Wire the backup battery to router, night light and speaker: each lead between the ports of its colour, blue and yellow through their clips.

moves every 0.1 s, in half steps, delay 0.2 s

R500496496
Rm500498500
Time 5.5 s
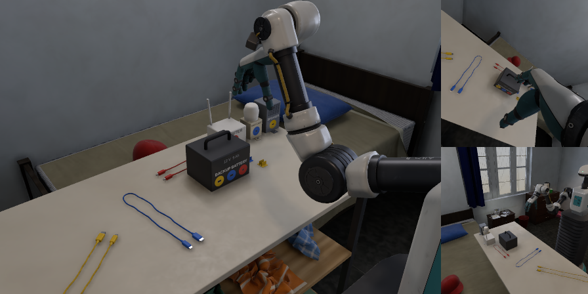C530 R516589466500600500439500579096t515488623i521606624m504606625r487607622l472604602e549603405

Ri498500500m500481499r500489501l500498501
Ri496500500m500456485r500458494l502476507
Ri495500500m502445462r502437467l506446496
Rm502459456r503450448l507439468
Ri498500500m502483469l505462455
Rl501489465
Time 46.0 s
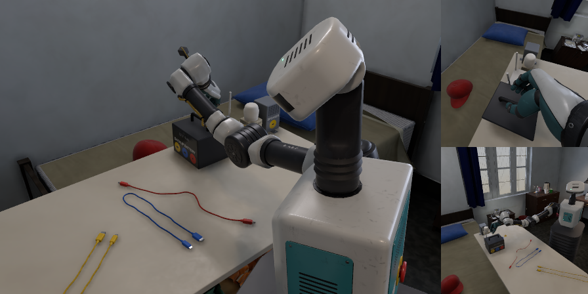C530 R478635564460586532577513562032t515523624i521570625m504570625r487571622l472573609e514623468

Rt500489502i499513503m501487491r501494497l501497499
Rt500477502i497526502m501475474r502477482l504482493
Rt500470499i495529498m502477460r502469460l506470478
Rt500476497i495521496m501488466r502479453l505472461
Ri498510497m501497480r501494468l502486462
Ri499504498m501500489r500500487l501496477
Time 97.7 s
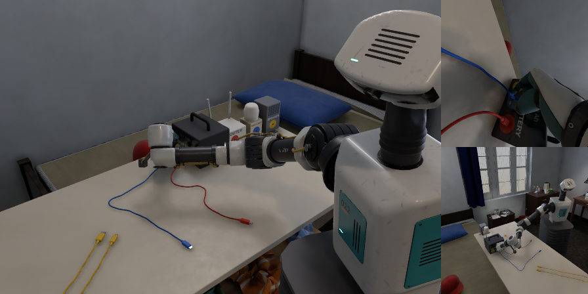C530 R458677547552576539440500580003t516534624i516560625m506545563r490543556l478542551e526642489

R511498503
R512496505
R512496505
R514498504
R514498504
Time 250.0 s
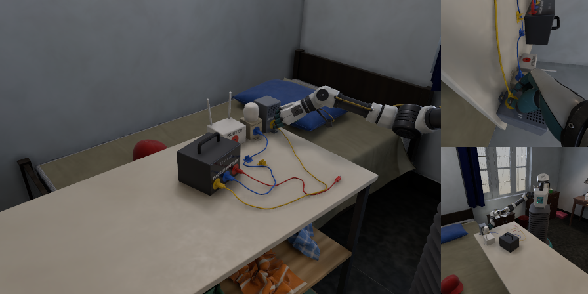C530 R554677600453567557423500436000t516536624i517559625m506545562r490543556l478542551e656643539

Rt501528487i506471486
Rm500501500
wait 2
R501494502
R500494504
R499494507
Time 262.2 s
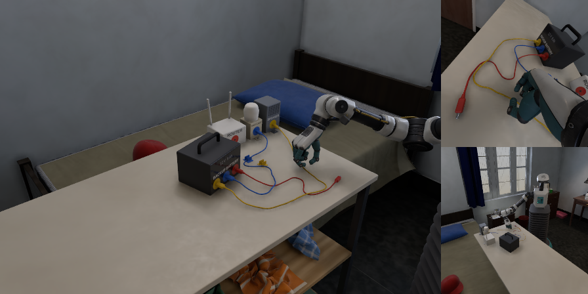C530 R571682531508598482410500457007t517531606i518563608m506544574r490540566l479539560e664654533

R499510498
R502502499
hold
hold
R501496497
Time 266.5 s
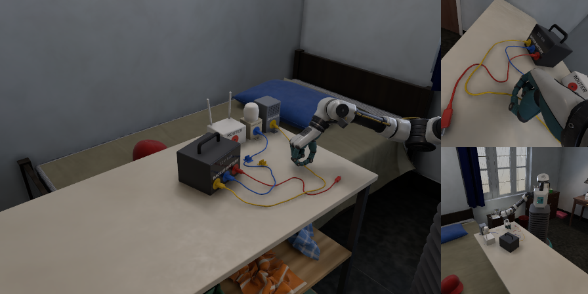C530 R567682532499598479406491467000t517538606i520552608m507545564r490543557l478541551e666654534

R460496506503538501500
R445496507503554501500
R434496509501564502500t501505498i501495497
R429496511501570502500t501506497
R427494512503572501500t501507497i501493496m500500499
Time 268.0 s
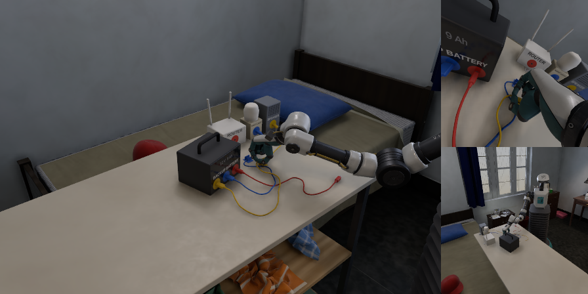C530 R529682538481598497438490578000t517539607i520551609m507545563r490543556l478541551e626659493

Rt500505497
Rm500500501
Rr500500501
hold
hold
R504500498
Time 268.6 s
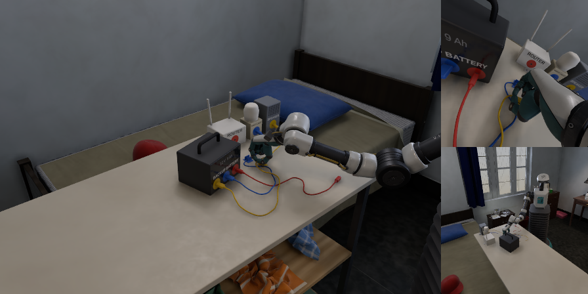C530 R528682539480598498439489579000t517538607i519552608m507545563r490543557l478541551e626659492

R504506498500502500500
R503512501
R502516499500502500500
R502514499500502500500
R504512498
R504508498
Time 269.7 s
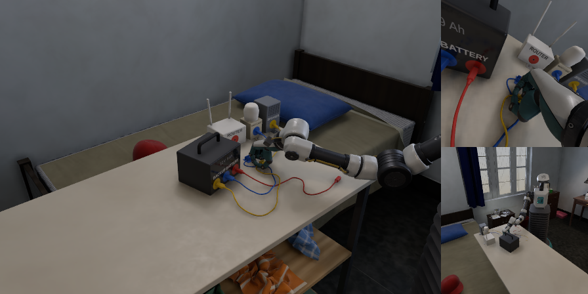C530 R529687539480598498441490580000t517538606i519552608m507545564r490543557l478541551e627660492

Rt502509496i502491495
Rt502510495i502490494
Rt502511495
hold
hold
R502496499
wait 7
Rt501510494
Rt501505496i500496496m500500503r500499502l500499501
Rt501496499i499506499m500498507r500499504l501498506
Rt500491501i498512499m500499507r500498505l501498505
Rt500490501i498513500
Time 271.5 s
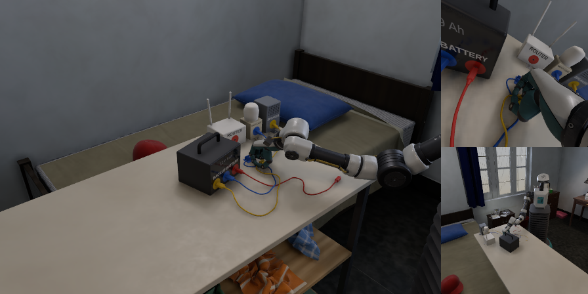C530 R529687539480598498441490580000t517539606i519552608m507544564r490542557l478541552e627660492

Rt500491501m499500502r500500502l500500502
Rt500493500i500503500m499500505r500500502l500500502
Rt500495501
Rm500500502r500500502l500500502
Rt500502500m500500501r500500502
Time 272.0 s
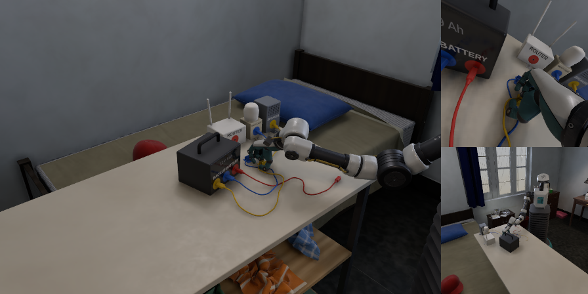C530 R529687539480598498441490580012t518527606i518565607m506543573r490541563l479539558e627660492

R501494497t500503500
R501492497497500499500r500499501
R501490497495500496500t500502500r500499501
R502484499491500491500r500499501
R502476499486500492500
R505464504486502492500
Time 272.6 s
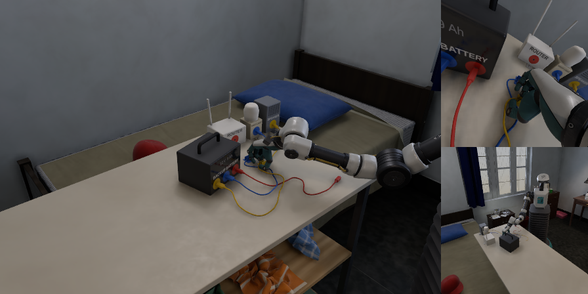C530 R529687539482598496440492580011t517529607i518565607m506543574r490540565l478539559e626659493

R509460513488502491500
R515452528
R520450537496500497500
R518458533
R512468523
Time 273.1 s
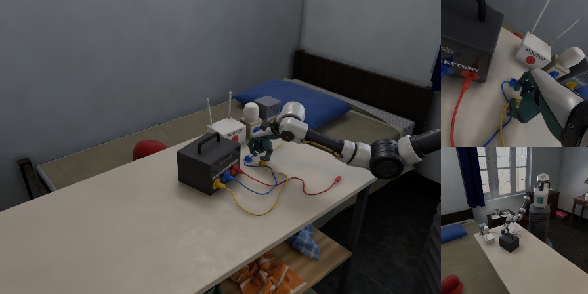C530 R530679542489598486441504581010t517529606i518565607m506543574r490540566l478539559e622653497

R508482510
hold
hold
hold
hold
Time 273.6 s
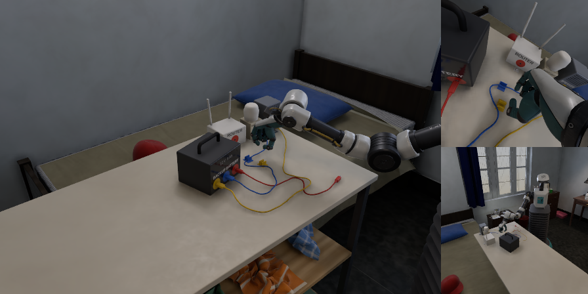C530 R533673547489598486441505581010t517529606i518565607m506543574r490540566l478539559e622651502

R503498494500490500500
R505500488500476500500t500502499i500497499m500501499
R507504480500458500500t500502500i500497500m500501500
R510506472502442499500t500503499i500497499m500500499
R511506466502430499500t500499500i500501500m500500501
R510506465499426498500t500502499i500497499m500500499r500500499
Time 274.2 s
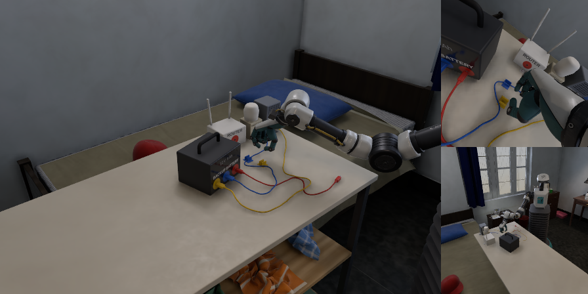C530 R534674544493598484425506566008t518531606i518563607m506544574r490540566l478539559e624652504

R511508466499426498500t500499501i500501501m500500501r500500501
R512508464502426499500t500502499i500497499m500500499r500500499
R512508464502426499500t500499501i500501501m500500501r500500501
R512506464502426499500
R513506466500426500500i500501501
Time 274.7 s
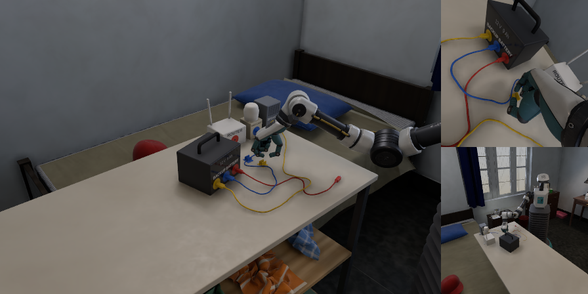C530 R537677536505599485400506507005t518532606i518562607m506543573r490540565l478539559e627652510

R511506466501432502500
R509504475501450502500
R506500481500466500500
R506498490500482500500
hold
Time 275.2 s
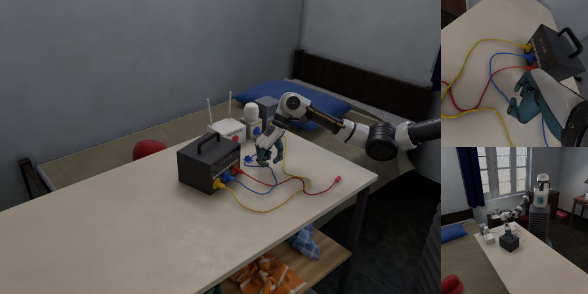C530 R540680529512599491412507453007t517531607i518563608m506543574r490540566l478539559e623646511

hold
hold
hold
R511500499500504500500
R524504498499510503500
R542510498498516505500
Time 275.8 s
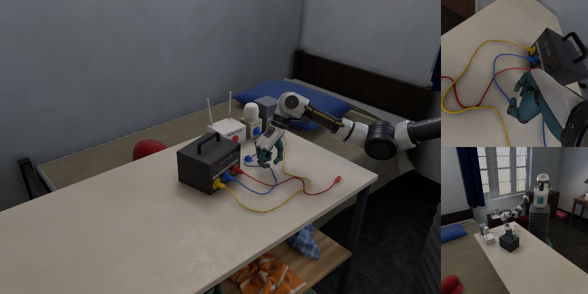C530 R540680528513599491414507449007t517531607i518563608m506543574r490540566l478539559e622645510

R555514497498520508500
R552518495497518506500
R538520495496514505500
R519518497
R508514498
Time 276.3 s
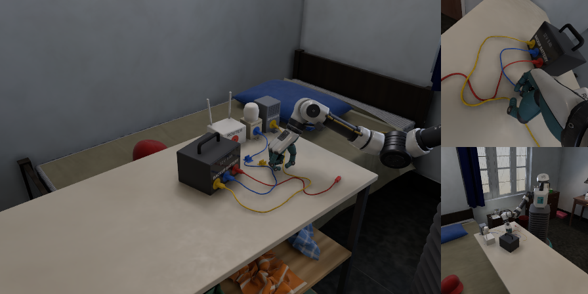C530 R551684528507599488408501462007t517531607i518563608m506543574r490540566l478539559e638657516

R502506499
hold
hold
hold
hold
R501498497
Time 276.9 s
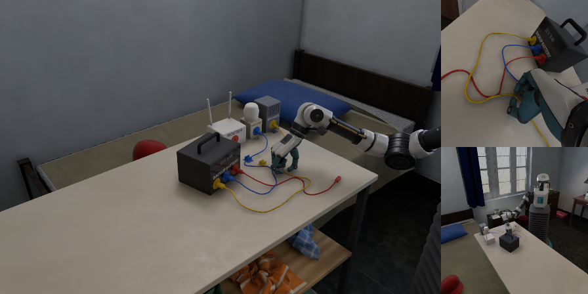C530 R552687528506599487407501463007t517531607i518563608m506543574r490540566l478539559e643659517

R503502496501500502500
R503504496
R504504498
hold
hold
Rt500505500i500495500
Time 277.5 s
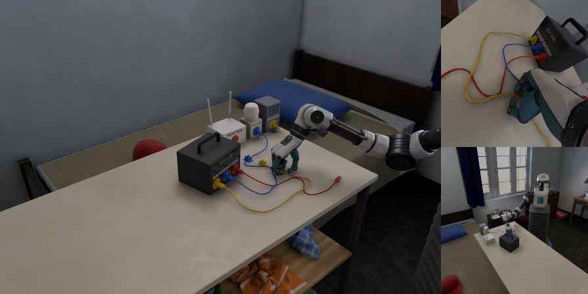C530 R552688528505599487407500463007t518531606i518563608m506543574r490540566l478539559e643660516

hold
Ri500495500
Ri501495500
Ri501495500
Rt500501500i501495500
Rt500496500i500495500
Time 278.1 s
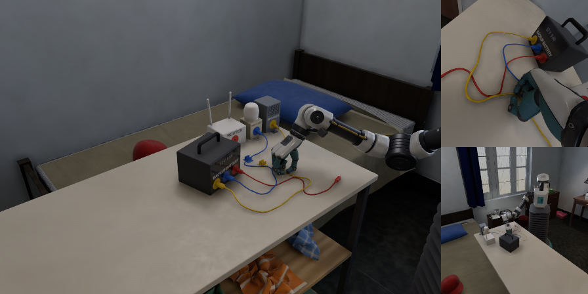C530 R552688528505599487407500463000t518536606i518557608m506543574r490540566l478539559e643660516

Rt500496500i500495499
Ri500496499
Rt500501499i500499499
Rt501506498i501497498m500500498r500501498l501500499
Rt501509497i501494496m500500497r500500497l501500497
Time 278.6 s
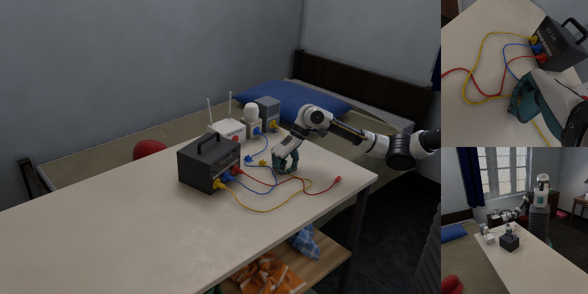C530 R552688528505599487407500463000t518534606i519550607m506543574r490540566l478539559e643660516

Rt501510496i502492495m500500497
Rm500500497r500500497l501500497
Rt500508496i500493495m500500497r500500497
Rt500505498i501495497m500500497l500500498
Ri501496498m500500497r500500497l500500498
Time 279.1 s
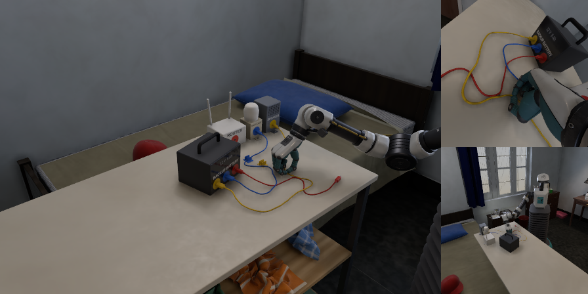C530 R552688528505599487407500463000t518537606i519550607m506543571r490540563l479539556e643660516

Rm500500497l500500498
Rm500500497r499501497l500501498
R501494497
R501490497500502500500m500501498
R499484498501504502500i500495497r500501499l500501499
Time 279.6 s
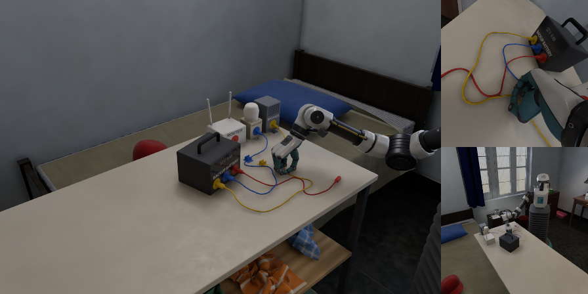C530 R552688528505599487407500463000t518537606i520550608m506543566r490540559l479540553e643660516

R496478502500508504500
R493474504498516505500i501495497r500501499l500501499
R491474505498518505500m500501499r500501499
R492478502498516505500
R495486503498510505500i501494496r500501499
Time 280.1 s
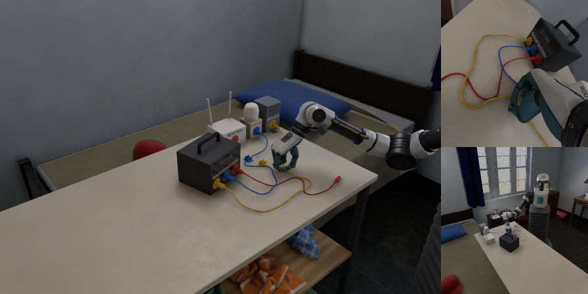C530 R551685528502599487405498469000t517537606i519550608m506544564r490541557l478541552e644660517

Rt500506497
Rt501506497
R501494497
hold
Rt501507497
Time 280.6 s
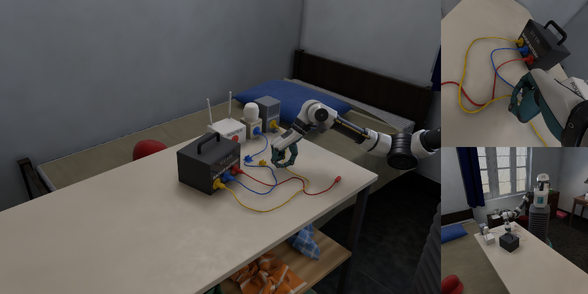C530 R549682529498599485403494477000t517537606i519550608m506545563r490543556l478542551e645660518

Ri502493496
R501496497500502500500
R496498500500510500500t501507496i502493495
R489498504500522500500t501508496
R478498510500542500500i502492495
R469496515499558498500
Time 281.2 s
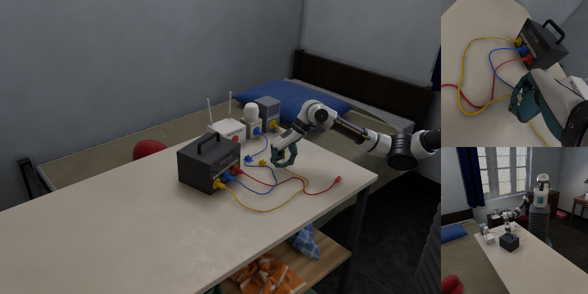C530 R548682529497599485402494481000t517537607i519550608m506545563r490543556l478542551e645660517

R461494517499566498500t501509495i502492494
R458496519500572500500t501510495i502491494
R458496519499574503500t501511494i502490493
R459496518499574503500
R459496518500570500500
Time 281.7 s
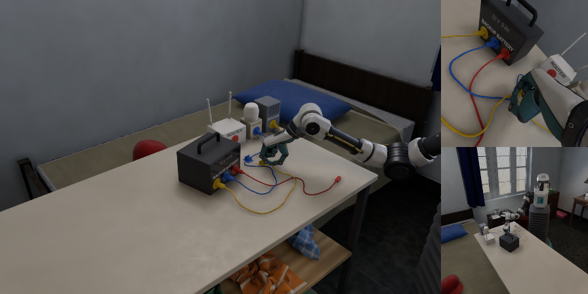C530 R539682534490599487406496535000t517537607i519550608m506545563r490543556l478542551e638663507

R463496516500566500500
R470496512501552502500
R482496505501534502500
R492496502502518499500
hold
